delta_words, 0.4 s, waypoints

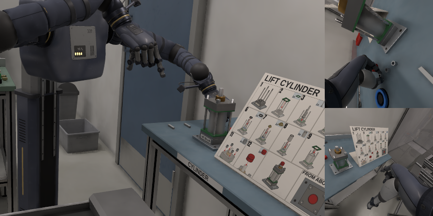R -32 173 1031, 15 97 21, 81 0 -59, 72, tips 15 -12 123, 15 106 124, 6 44 74, -10 40 66, -21 39 60. L 258 412 1332, 30 94 15, -46 1 89, 0, tips 15 -36 124, 16 -59 125, 6 -45 63, -10 -43 56, -22 -42 51. Base. Camera 427, 2 26 97, 100 -9 0

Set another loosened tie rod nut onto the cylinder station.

R right 1 close 24t500518501i500482501m500500501r500500500l500500501 L left 1 down 1 tipaway 0 open 3t500503500i500498500m500500500r500500500l501502501 B500500500
